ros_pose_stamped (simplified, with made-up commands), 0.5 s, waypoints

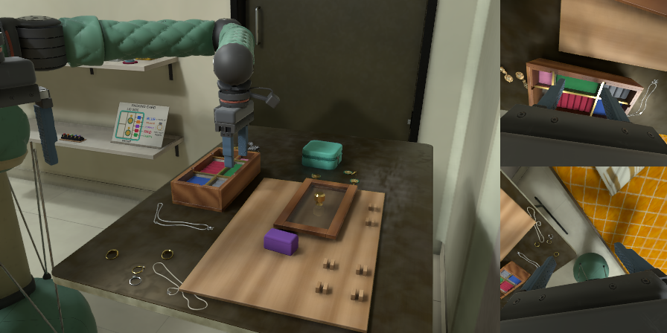R 772 -67 247, 0 0 -100, 0 -100 0, 110. L 626 442 81, 0 0 -100, 41 -91 0, 68. Camera 1320 -184 441, -67 64 -38, 70 72 -1
right_pose: {position: {x: 0.7716, y: -0.0670, z: 0.2471}, orientation: {x: 1.000, y: 0.000, z: 0.002, w: 0.000}}
right_gripper: {position: 0.1100}
left_pose: {position: {x: 0.6256, y: 0.4424, z: 0.0810}, orientation: {x: -0.978, y: -0.208, z: -0.002, w: 0.001}}
left_gripper: {position: 0.0678}

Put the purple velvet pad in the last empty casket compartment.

right_pose: {position: {x: 0.7725, y: -0.0666, z: 0.2464}, orientation: {x: 1.000, y: 0.001, z: 0.002, w: 0.000}}
left_pose: {position: {x: 0.7917, y: 0.3605, z: 0.0928}, orientation: {x: -0.986, y: -0.168, z: -0.002, w: 0.000}}
left_gripper: {position: 0.0458}
